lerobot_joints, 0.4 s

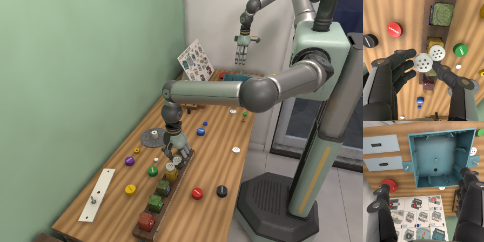R joints -19 128 23 131 -64 26 61, 400 -335 270, 1 0 -100, 0 100 0, 126, tips 0 -75 145, 23 74 147, 0 74 147, -23 74 147. L joints 116 65 -127 84 -78 12 -73, 509 519 158, -1 -1 -100, 100 1 -1, 34, tips 0 26 145, 23 -22 146, 0 -26 147, -23 -21 146. Torso joints 789. Base. Camera 213 1126 859, 32 -73 -60, -93 -36 -5
{"right_j1.pos": -18.9, "right_j2.pos": 128.4, "right_j3.pos": 23.3, "right_j4.pos": 130.8, "right_j5.pos": -64.2, "right_j6.pos": 25.7, "right_j7.pos": 61.2, "right_grip.pos": 100, "right_thumb_x.pos": 0.0, "right_thumb_y.pos": -75.3, "right_thumb_z.pos": 145.1, "right_index_x.pos": 23.0, "right_index_y.pos": 73.7, "right_index_z.pos": 146.7, "right_middle_x.pos": 0.0, "right_middle_y.pos": 73.6, "right_middle_z.pos": 146.7, "right_ring_x.pos": -23.0, "right_ring_y.pos": 73.6, "right_ring_z.pos": 146.7, "left_j1.pos": 115.7, "left_j2.pos": 65.1, "left_j3.pos": -127.0, "left_j4.pos": 83.7, "left_j5.pos": -78.2, "left_j6.pos": 12.4, "left_j7.pos": -73.0, "left_grip.pos": 27, "left_thumb_x.pos": 0.0, "left_thumb_y.pos": 25.7, "left_thumb_z.pos": 144.8, "left_index_x.pos": 23.0, "left_index_y.pos": -21.9, "left_index_z.pos": 146.3, "left_middle_x.pos": 0.0, "left_middle_y.pos": -26.0, "left_middle_z.pos": 146.9, "left_ring_x.pos": -23.0, "left_ring_y.pos": -20.9, "left_ring_z.pos": 146.0, "t1.pos": 789.1, "forward.pos": 0.0, "left.pos": 0.0, "turn_left.pos": 0.0}

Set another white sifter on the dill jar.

{"right_j1.pos": -18.8, "right_j2.pos": 128.4, "right_j3.pos": 23.2, "right_j4.pos": 130.8, "right_j5.pos": -64.3, "right_j6.pos": 25.7, "right_j7.pos": 61.2, "right_grip.pos": 100, "right_thumb_x.pos": 0.0, "right_thumb_y.pos": -75.3, "right_thumb_z.pos": 145.1, "right_index_x.pos": 23.0, "right_index_y.pos": 73.6, "right_index_z.pos": 146.8, "right_middle_x.pos": 0.0, "right_middle_y.pos": 73.6, "right_middle_z.pos": 146.8, "right_ring_x.pos": -23.0, "right_ring_y.pos": 73.6, "right_ring_z.pos": 146.8, "left_j1.pos": 109.3, "left_j2.pos": 58.2, "left_j3.pos": -131.2, "left_j4.pos": 60.3, "left_j5.pos": -73.6, "left_j6.pos": 20.6, "left_j7.pos": -88.0, "left_grip.pos": 15, "left_thumb_x.pos": 0.0, "left_thumb_y.pos": 22.3, "left_thumb_z.pos": 143.9, "left_index_x.pos": 23.0, "left_index_y.pos": -22.5, "left_index_z.pos": 146.4, "left_middle_x.pos": 0.0, "left_middle_y.pos": -21.5, "left_middle_z.pos": 146.0, "left_ring_x.pos": -23.0, "left_ring_y.pos": -20.7, "left_ring_z.pos": 146.1, "t1.pos": 789.1, "forward.pos": 0.0, "left.pos": -0.1, "turn_left.pos": 0.0}
